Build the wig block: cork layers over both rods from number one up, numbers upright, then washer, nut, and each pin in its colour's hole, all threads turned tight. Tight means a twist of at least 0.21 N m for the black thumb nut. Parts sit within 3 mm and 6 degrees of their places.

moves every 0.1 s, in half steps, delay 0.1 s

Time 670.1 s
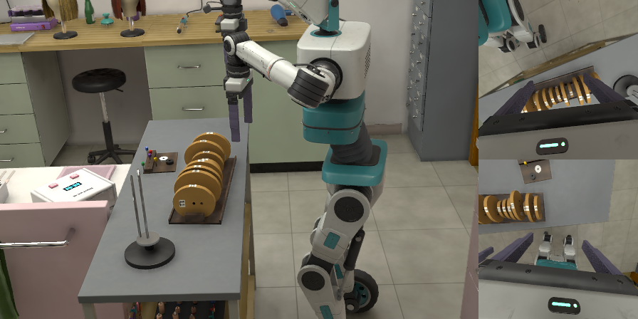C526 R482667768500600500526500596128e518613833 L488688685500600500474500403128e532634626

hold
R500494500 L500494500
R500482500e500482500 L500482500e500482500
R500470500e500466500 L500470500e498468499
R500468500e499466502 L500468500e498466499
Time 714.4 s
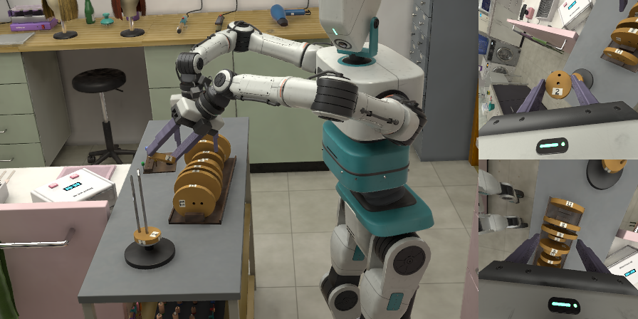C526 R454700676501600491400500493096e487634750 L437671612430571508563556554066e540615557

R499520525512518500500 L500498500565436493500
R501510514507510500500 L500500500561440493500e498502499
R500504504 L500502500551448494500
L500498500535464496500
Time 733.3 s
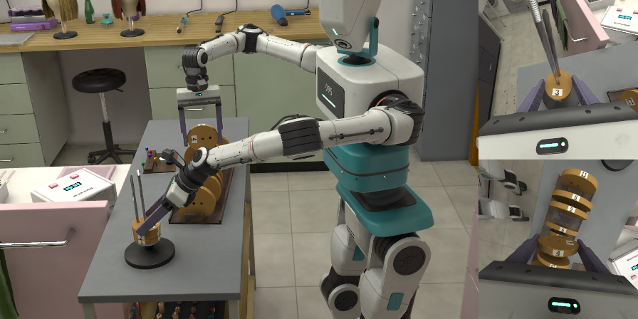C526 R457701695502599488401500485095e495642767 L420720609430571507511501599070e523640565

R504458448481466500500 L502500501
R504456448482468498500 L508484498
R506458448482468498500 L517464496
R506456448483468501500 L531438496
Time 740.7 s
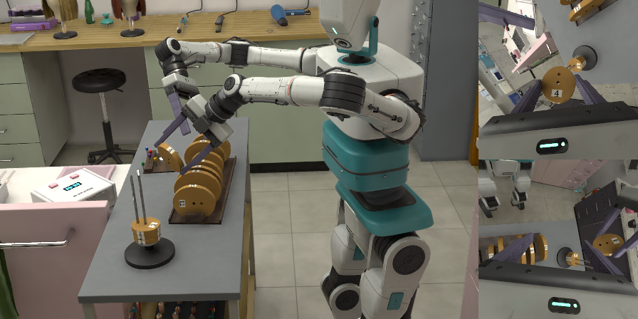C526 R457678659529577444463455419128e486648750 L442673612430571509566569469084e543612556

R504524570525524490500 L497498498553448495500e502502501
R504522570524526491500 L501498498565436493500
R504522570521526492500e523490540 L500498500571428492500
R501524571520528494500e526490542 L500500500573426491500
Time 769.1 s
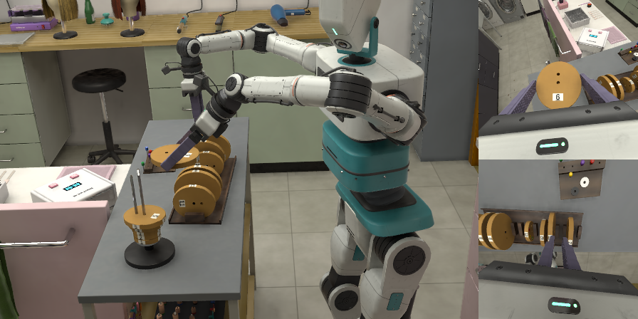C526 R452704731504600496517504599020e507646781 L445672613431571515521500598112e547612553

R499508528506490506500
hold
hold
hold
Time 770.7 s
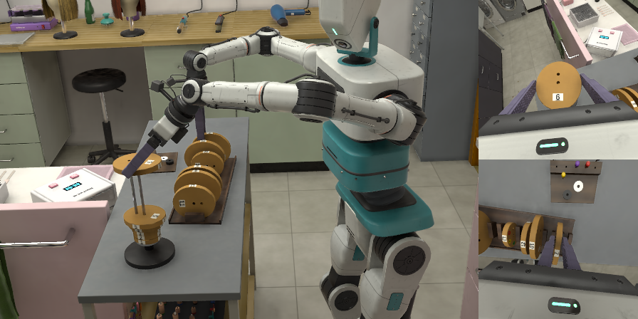C526 R451717738500600500509500600020e510650784 L420675610433574511521505598112e530619565

R500504500 L500516500
hold
L500502500
hold
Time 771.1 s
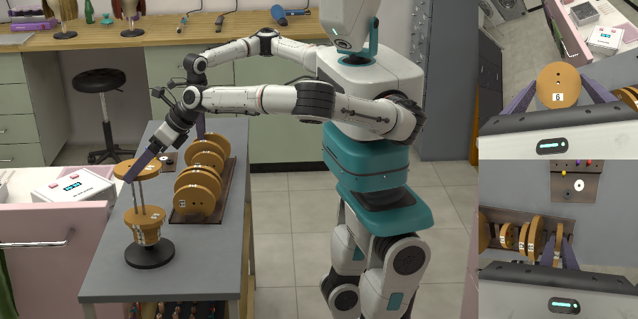C526 R451718737500600500509500600014e510650784 L420679610433573510520505598112e530620565

hold
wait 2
L500504500
L500510500
L502522501
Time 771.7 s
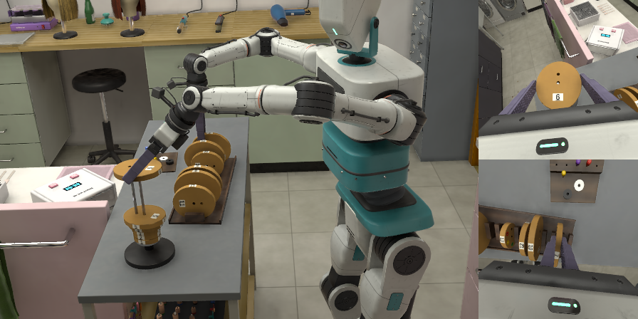C526 R451718738500600500509500600014e510650784 L420679610433573511521505598112e530620565

L502532501
L500546500506502501500
L500558500511502505500
L500574500
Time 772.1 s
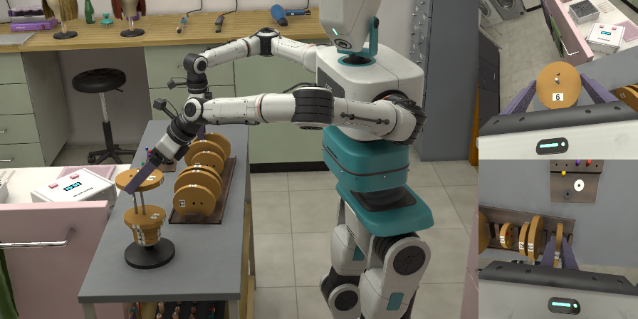C526 R451718738500600500509500600014e510650784 L420688610432572513521502598112e529623564

R500498500 L500582500e487528502
R500482500 L500580500e484526507
R500460500 L502568501e488526504
R501432498 L502544501
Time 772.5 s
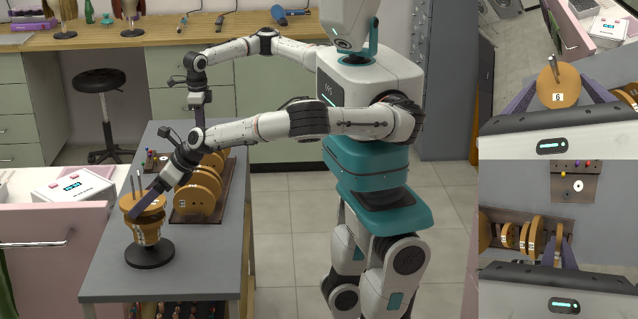C526 R451716738500600500509500600014e510650784 L420705610431571514521501598112e527630563

R500408500e498474496 L500524500
R500396500e492466490 L500510500
R501400494499502497500e486466484 L500506500500500500515
R503416480496506495500
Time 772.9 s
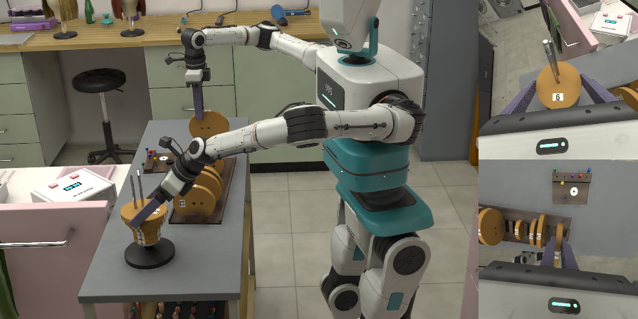C526 R451695737500600500509500600014e510644783 L420710610431571514521501598112e525633563

R503434464495512492500
R503458441491518488500
R505478423488522485500 L501498498
R507492413486526484500 L509492496
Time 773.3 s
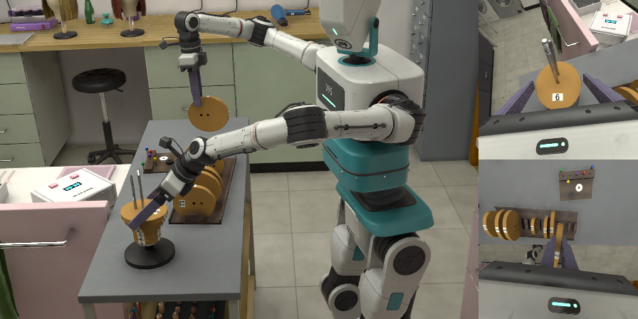C526 R452682727507600494520504598014e504639777 L420711610431571514521501598127e525633563

R507496408484528483500 L519480495
R506496405484528483500e471494463 L532466494499502502500
R506496405484528483500e474496465 L544452494497504501500
R506496405485528482500e474500463 L551440496493510503500
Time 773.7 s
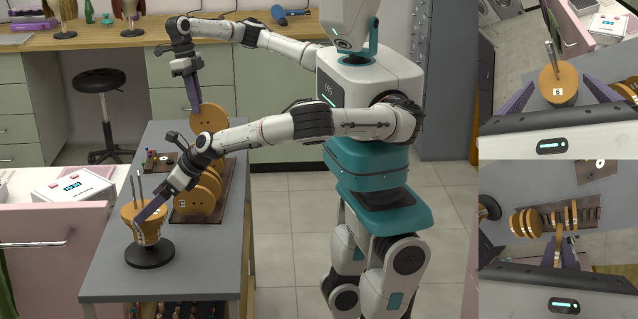C526 R454681707517597481541510591014e497638768 L426705609431571515522501598127e529630560

R506496405485528479500e475502461 L557432500488516504500
R506494405486528480500 L562426503482522506500
R506494405486526480500 L567420506480526506500e562450475
R506494405488526478500 L571418506477530507500e566452477
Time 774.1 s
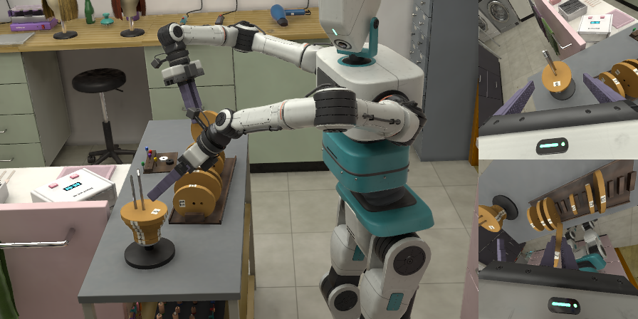C526 R456680685527591467561511578014e491638759 L439689609430570517535513593127e540620554

R505494407489526477500 L573424507477530507500e568462474
R505494407489524477500 L577434508479530508500e569474472
R505494407490524475500 L585444507479530508500e573484472
R505494407491524473500 L594456508476528509500
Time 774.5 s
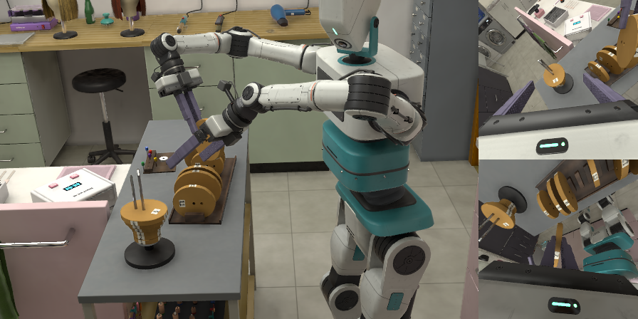C526 R457679664535581454576503565014e486639749 L456673610430568521553531579127e555611548

R505494407491524473500 L594466508478526510500
R505492407491522473500 L573478507482522506500
R504492406491522473500 L549488504486518503500e528522477
R503494408491522473500 L524494503474528508500
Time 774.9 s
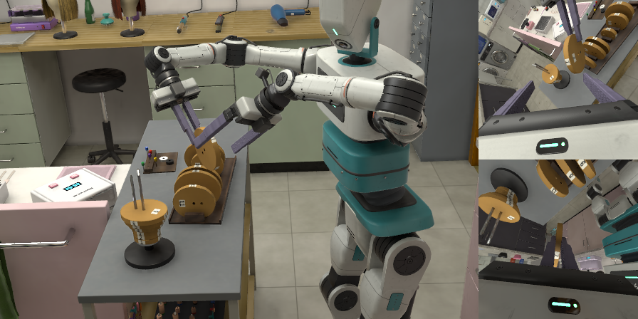C526 R459677643543570443586489551014e482643737 L474666612429567523563545563127e571612542

R503494415491522476500 L507500500457542513500
R502494436493518481500e496508472 L500500500441556520500
R500494458496510488500 L499500502431564524500
R501498479497504493500 L500500500429568524500
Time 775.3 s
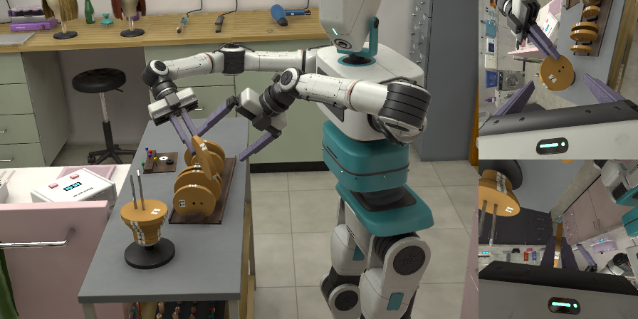C526 R460676627545559433589476539014e481646727 L475665612429567523571569517127e572614540

L500500500430568523500
L500500500438560521500e502494504
L500500500449548518500
L500500500469528512500
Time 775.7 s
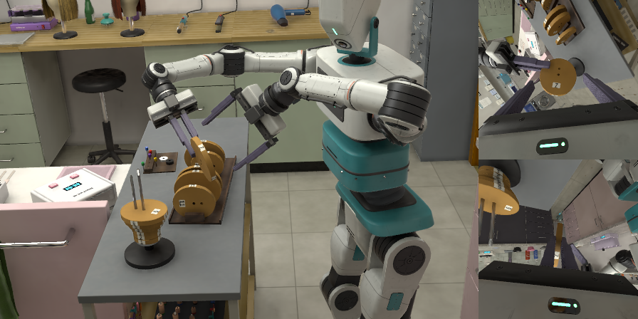C526 R460676625545558432589475538014e481647725 L476665612430567523551570450127e572614540

hold
hold
R500500500
L497502501
L491510504
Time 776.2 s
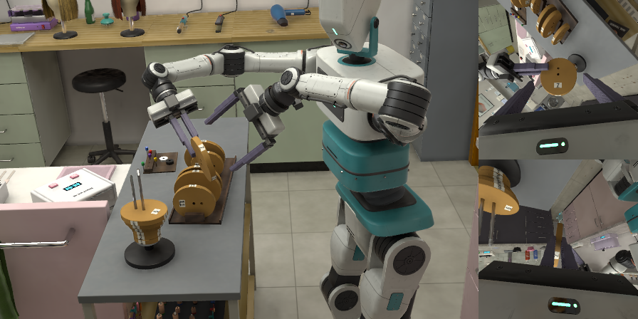C526 R460676625545558432589475538014e481647725 L476665612429567523544567440127e572613540

L480518506
L467530512
L458542514
L459538513
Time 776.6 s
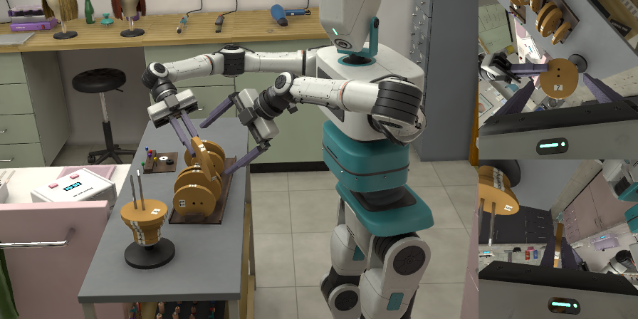C526 R460676625545558432589475538014e481647725 L472668613429567523544567440127e567613542

L468530511
L481520507
L491510504e490496508
L494504501
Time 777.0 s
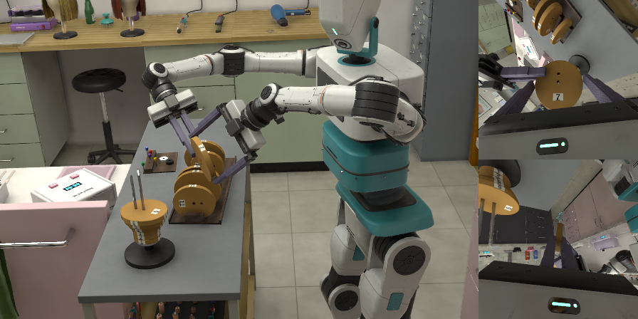C526 R460676625545558432589475538014e481647725 L464677616430567523544567440127e558614545

hold
hold
L501500498498500499480
L500500500
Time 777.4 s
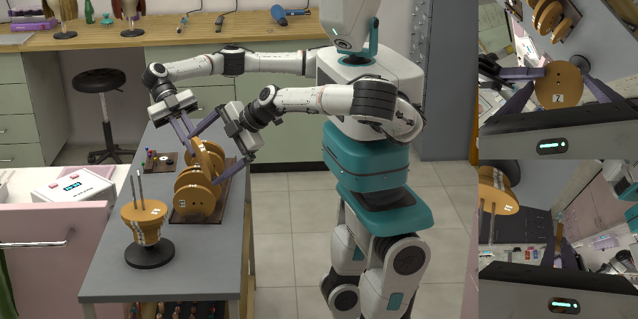C526 R460676625545558432589475538014e481647725 L463677617429567523544567440127e558613546

hold
hold
hold
hold
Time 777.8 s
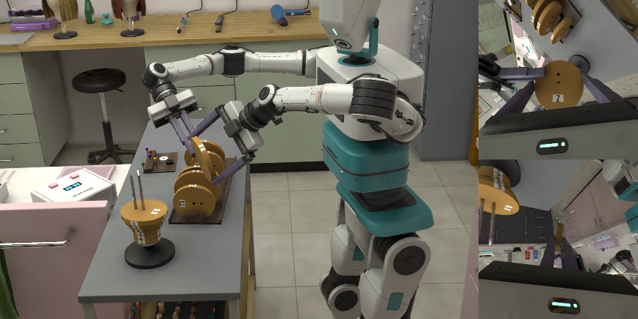C526 R460676625545558432589475538014e481647725 L463677616430568523544566440121e558613546

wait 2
R500500500500502500534
hold
R500500500500500500500
hold
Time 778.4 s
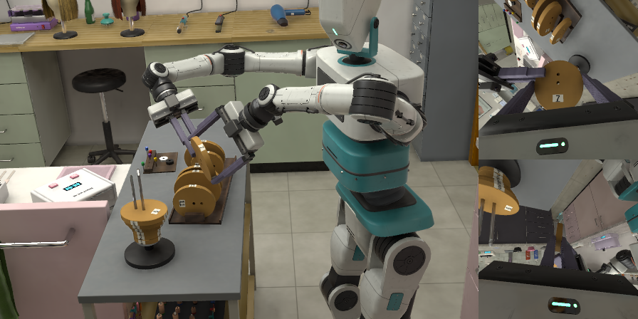C526 R460676625545558432589475538014e481647726 L463677617430567523544566440121e558613546

hold
hold
hold
hold
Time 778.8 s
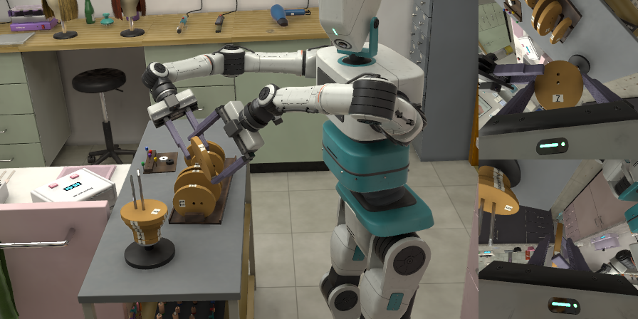C526 R460676625545558432589475538043e481647726 L463677617430567523544566440121e558613546

R497496505
R492488514
R483476527501500503500 L496492500503498499500
R477466542501498506500 L485478498506494499500
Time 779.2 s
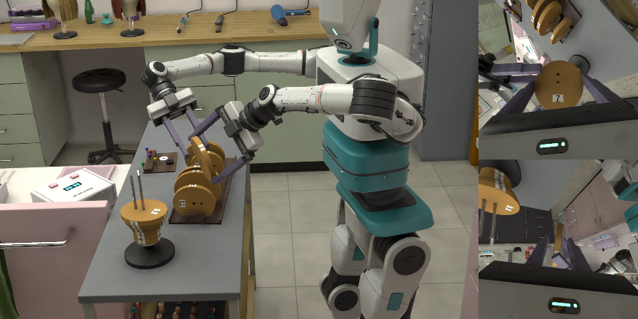C526 R459675627545558432589475538048e481646726 L463677616430567523544566440121e558613546

R481464550504494509472 L471464494508486495500
R494468548504488517500 L457452490511478493500
R505474545506482525500 L450464490512476491500
R511482544508480529500 L447494491514476492500
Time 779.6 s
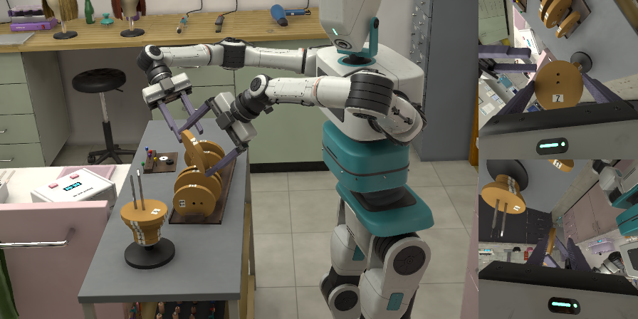C526 R456667636543563435589482542038e481641729 L457670615430569520553568449121e556610549

R512488542508478529500 L453516492512480496500e466498524
R511498540509476527500 L466518493507486497500
R510510534510476525500e507476511 L482514496515480495500
R509522531510474525500 L492506498535464493500
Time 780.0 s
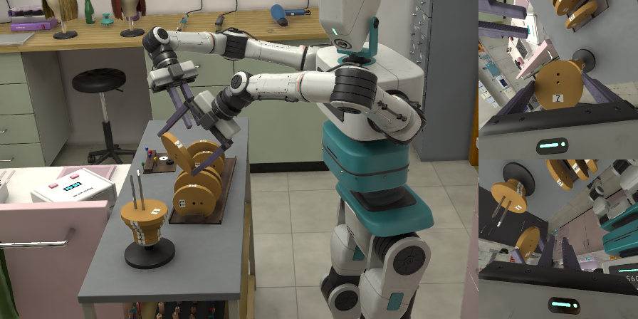C526 R458665646538575446583498555020e483636734 L447671613431571515563569464121e549610554

R507532528511472523500 L498502499551448489500
R506544525512472522500 L502500501563436485500
R505550522514472520500 L500500500570428485500e501502498
R503552523514472520500 L500498500573426484500
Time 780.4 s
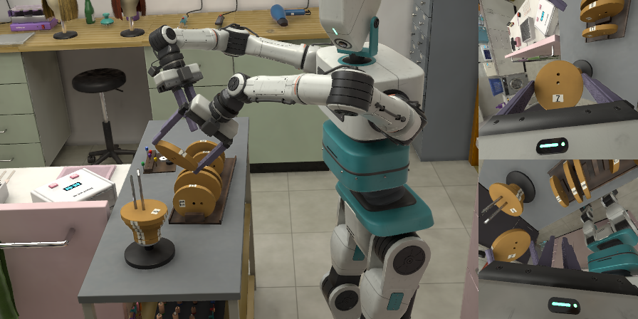C526 R459672652533586460569507572020e484634735 L446672613431571515573567516121e547611553

R504552521514472520500 L500498500573426484500
R504552521514472520500 L501500498572426483500e501502498
R503550523512470522500 L500500500566432484500
R501550522512470522500 L499500502557440488500
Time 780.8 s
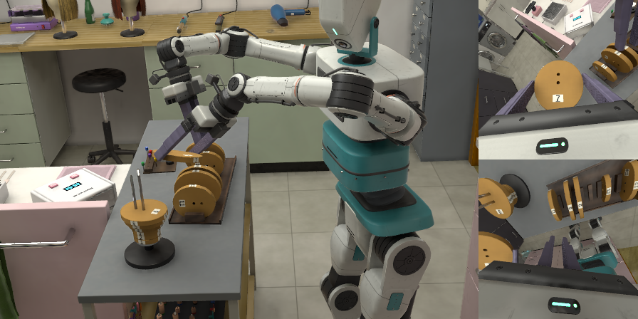C526 R460684657525594476551509586020e483635735 L446672613431571515549530582121e548612553

R501550522514472520500e501498503 L500500500540458492500
R502550520514472520500 L501500498518482497500
R502548520514472520500 L501500498506496499500
R502548520514472520500
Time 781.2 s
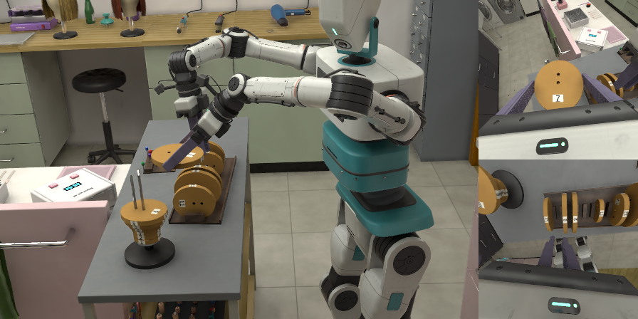C526 R460695662513599490528506596020e484636737 L446672613431570515521500598121e547613552

R500542519510476518500
R500530512507484511500
R500518507505490508500
hold
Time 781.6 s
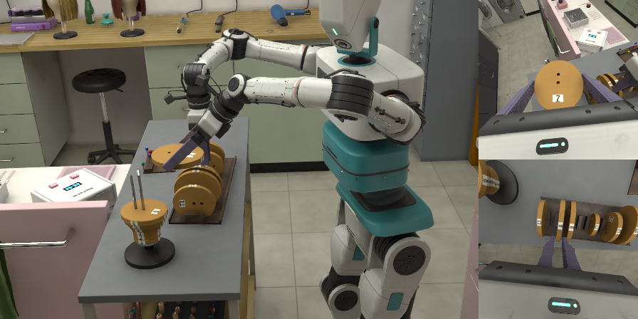C526 R460703666502600498512502599020e483637738 L446672613431571515521500598121e547613552

hold
hold
R500502500 L484500499
R500506500 L462500498498500499500
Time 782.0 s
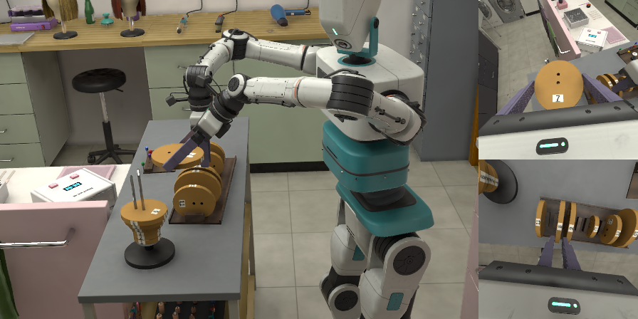C526 R460705666500600500509500600020e483637738 L446672613431571515521500598121e547613552

R498512499 L436500493497498498500
R498518499 L416502491495498497500
R500526500 L412502490494500499500e447516545
R500532500 L421504491496500500500e452516543
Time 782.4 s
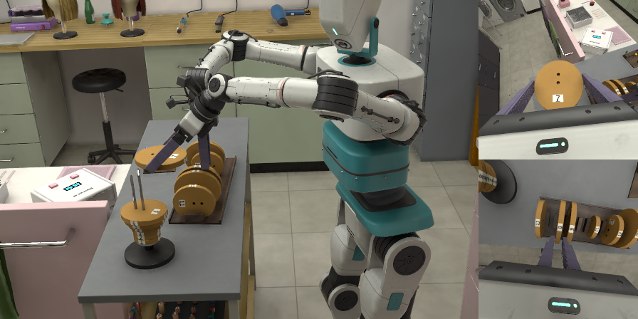C526 R460707666500600500509500600020e483639738 L433672611433573513521502598121e539615558

R500536500 L446510493
R500536500 L472516497499500502500
R500528500 L489520498
R500516500500500500480 L498522499
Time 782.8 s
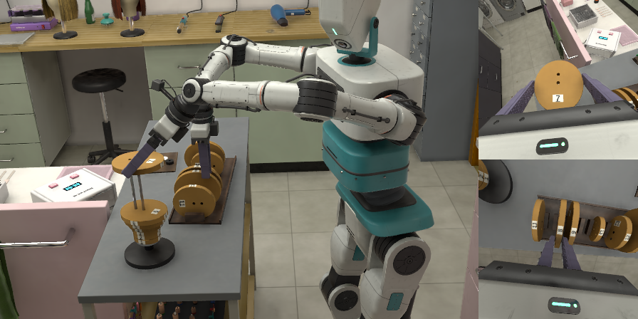C526 R460714666500600500509500600020e483642738 L421674610433573512521503598121e531619565

R500508500 L502518501
L502512501
L502506501
L502502501
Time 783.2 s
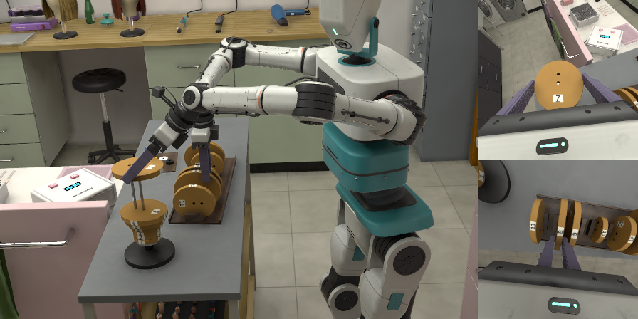C526 R460718666500600500509500600020e482644738 L420678610433573511521504598121e530620565

hold
hold
hold
hold
L499506502
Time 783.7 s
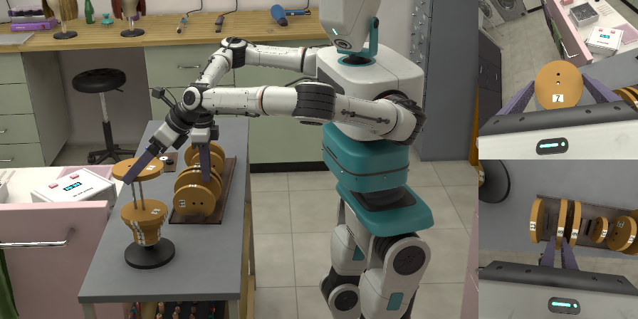C526 R460718666500600500509500600014e482644738 L420679610433573511521504598121e530620564

L499514502
L501526503
L501540503
L501558503506500501500
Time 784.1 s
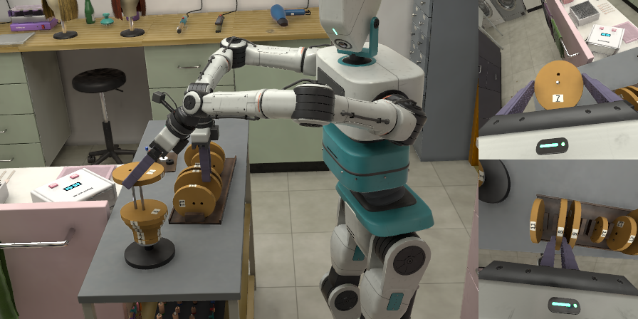C526 R460718666500600500509500600014e482644738 L420683610433573511521504598121e530621564

L500572500511500505500
L500584500
L500582500e487530502
Re499492497 L502560501e490520505
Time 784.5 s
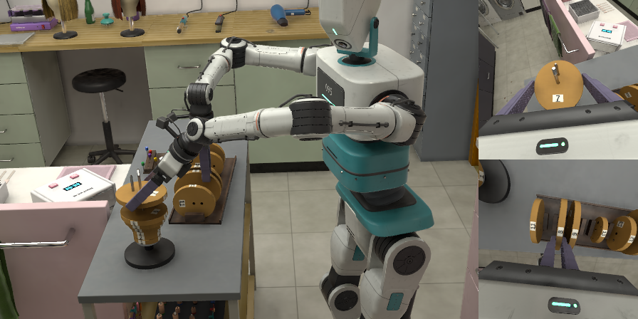C526 R460718666500600500509500600014e482644738 L420699610431571515521500598121e528628562

L502536501e494514501
L502518501e497508501
R500496500 L500508500500500500510e498506499
R500482500
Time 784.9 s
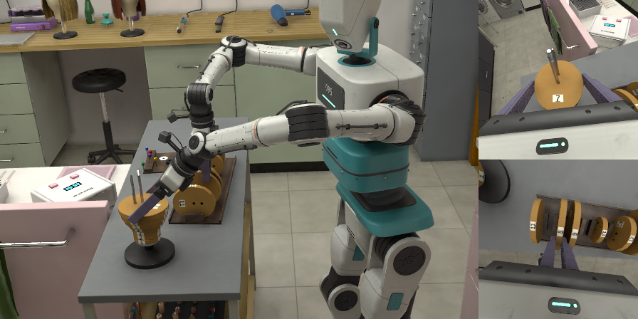C526 R460718666500600500509500600014e482643738 L420707610431571514520500598121e526632563

R500460500
R500430500
R501408498 L503498499
R503406495498494499500 L514486497
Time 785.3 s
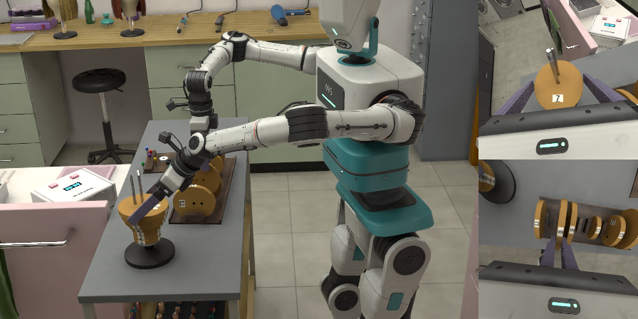C526 R460706666500600499509501600014e483639738 L420707610431571515520500598128e526632563

R505420491494488499500e509464501 L528472493
R508440486491480499500 L547450489
R512458481487474499500 L566432484e557450460
R516470477484470499500 L574424482e566450458
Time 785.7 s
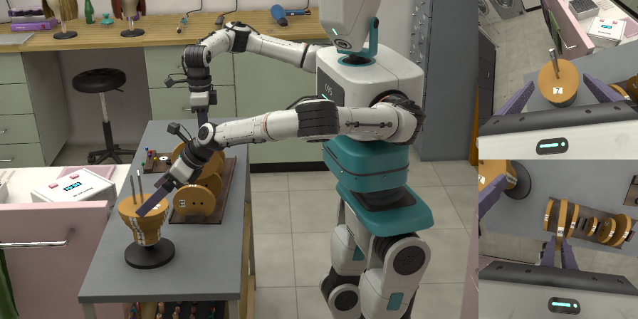C526 R461691664501600495499505600014e485632738 L426700608431571514520500598128e531628558

R517474475484468499500 L570428485e566460461
R516476474482468498500 L554446489e553472471
R515476476482468498500 L537464493498504499500e535482482
R515476476482468498500 L517482496480522502500e519488493
